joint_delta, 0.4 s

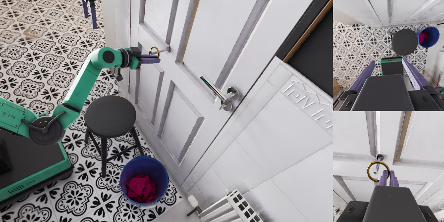R joints 54 50 -41 101 26 -56 43, 683 -286 903, 94 -1 -34, -1 -100 0, 8. L joints 123 -8 -109 32 127 -106 39, 541 27 923, 0 0 -100, 0 -100 0, 80. Torso joints 510. Camera 271 -812 1457, 44 42 -80, 82 -56 15

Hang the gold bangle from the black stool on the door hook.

R431450515431333643566492
